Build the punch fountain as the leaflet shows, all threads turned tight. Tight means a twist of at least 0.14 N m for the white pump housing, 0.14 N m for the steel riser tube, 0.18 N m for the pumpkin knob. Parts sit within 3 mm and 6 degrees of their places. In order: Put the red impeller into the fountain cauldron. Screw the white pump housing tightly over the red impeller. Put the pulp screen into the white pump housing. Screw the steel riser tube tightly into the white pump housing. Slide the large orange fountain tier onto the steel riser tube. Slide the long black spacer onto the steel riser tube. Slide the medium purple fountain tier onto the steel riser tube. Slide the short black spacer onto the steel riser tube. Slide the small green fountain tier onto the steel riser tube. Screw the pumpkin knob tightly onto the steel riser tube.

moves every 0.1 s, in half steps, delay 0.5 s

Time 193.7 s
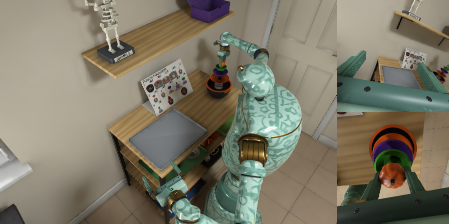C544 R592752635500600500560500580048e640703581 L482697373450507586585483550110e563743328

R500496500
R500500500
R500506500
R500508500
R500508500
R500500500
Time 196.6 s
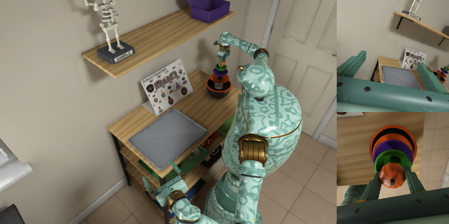C544 R592752635500600500560500580048e640703581 L482697373450507586585483550110e563743328

R499496501
R500500500
R500504500
R501508501
R501510501
R501510499
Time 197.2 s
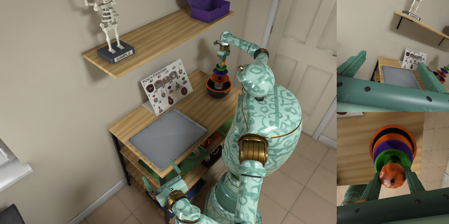C544 R592751635500600500560500580048e640703581 L482697373450507586585483550110e563743328

R501510499
R501510499
R501498499
hold
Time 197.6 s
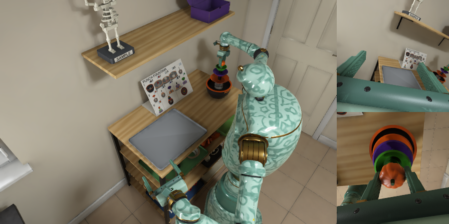C544 R592752635500600500560500580048e640703581 L482697373450507586585483550110e563743328

hold
hold
hold
hold
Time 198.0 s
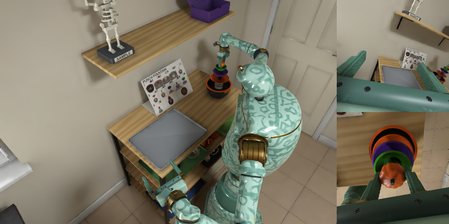C544 R592753635500600501560499580048e640703581 L482698373450507586585483550110e563743328

R501498499500550500504
R501498499500600500500
R500498497499622499500
R500498497497624500500
R499498499499624501500e499496501
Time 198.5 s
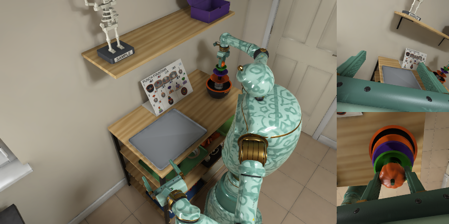C544 R592753635500600500560500580048e640703581 L482697374450507586585483550110e563743328

R500498500499624501500
R500498500499624501500
R500498500499624501500
R500498500499624501500e499496501
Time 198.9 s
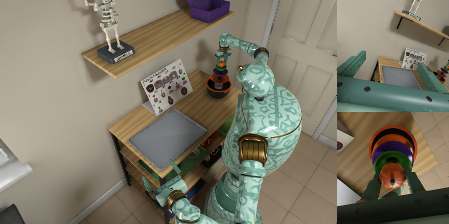C544 R592754635500600500599500514048e640701581 L482697374450507586585483550110e563743328

R500498500499622501500
R500498500499624501500
R500498500499624501500e499496501
R501498501499624501500
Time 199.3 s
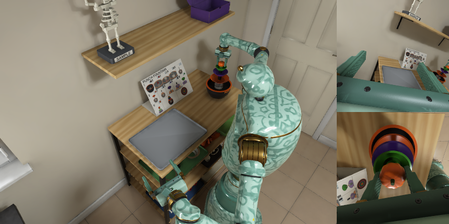C544 R591754636500600501572500431048e640700581 L482697373450507586585483550110e563744328

R501498501499624501500
R501498501499624501500
R501498501499624501500e499498501
R503498500499622501500
